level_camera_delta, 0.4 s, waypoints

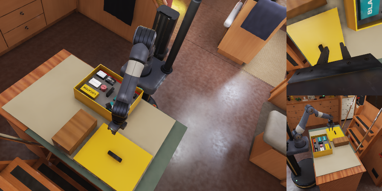R 55 1035 476, 0 100 1, 52 0 85, 37. Base. Camera 1191, 16 81 56, 98 -19 0

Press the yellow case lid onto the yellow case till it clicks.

R507532414499501499500 B500500500
